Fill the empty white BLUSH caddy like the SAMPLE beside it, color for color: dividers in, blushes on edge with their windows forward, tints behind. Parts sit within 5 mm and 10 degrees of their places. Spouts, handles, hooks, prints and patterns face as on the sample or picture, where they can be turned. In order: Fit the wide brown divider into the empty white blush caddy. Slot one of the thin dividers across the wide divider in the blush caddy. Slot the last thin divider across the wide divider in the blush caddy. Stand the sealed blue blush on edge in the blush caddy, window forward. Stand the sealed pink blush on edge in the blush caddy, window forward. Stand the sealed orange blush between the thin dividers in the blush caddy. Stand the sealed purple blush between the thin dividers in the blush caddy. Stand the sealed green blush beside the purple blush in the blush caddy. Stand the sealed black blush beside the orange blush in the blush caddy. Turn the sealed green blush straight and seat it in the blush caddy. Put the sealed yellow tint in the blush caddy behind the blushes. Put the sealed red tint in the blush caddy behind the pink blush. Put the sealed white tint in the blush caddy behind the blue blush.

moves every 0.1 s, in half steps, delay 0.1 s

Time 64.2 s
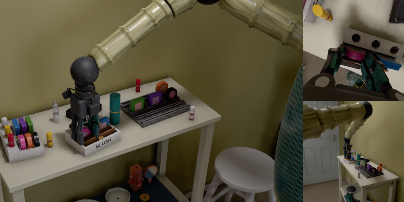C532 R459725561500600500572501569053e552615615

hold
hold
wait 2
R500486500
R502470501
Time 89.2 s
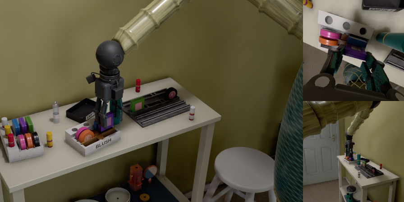C532 R477716571499600499572501569053e566601627

R500508500
R502510501
R500514500
R501518498
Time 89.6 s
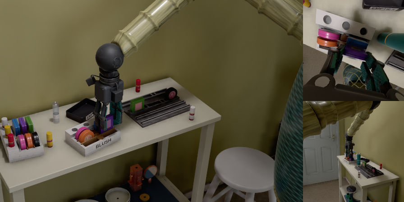C532 R477718571499600499572501569053e566602627

R501518498
R500516500
R500512500
R500508500
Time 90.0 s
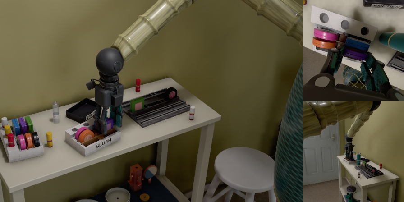C532 R477722571500600499572501569053e564604627

hold
hold
R500500500500498500507
hold
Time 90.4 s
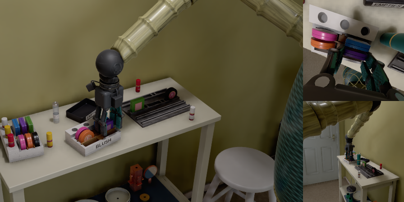C532 R477723571499600499572501569053e564605627

R498500499500500500500
hold
R501498498
hold
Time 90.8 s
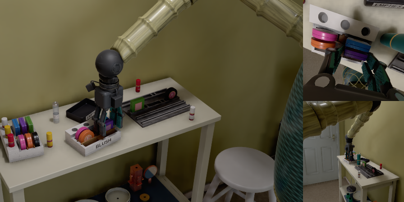C532 R477723571500600499572501569060e564605627

hold
hold
R500486500
R503472500
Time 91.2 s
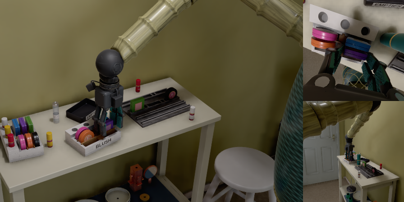C532 R477723571500600499572501569060e564605627

R524460497
R549458495500502500500
R575464502500506500500
R593478515500508500503
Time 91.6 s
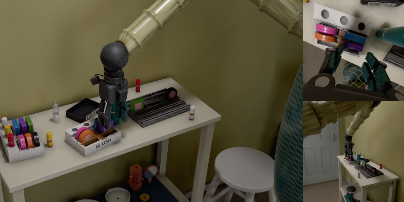C532 R482715570499600500572501569060e569598629

R588490542500508500500
R572496570500508497500e571492559
R546502590500508497500e567506561
R526504602500508497500
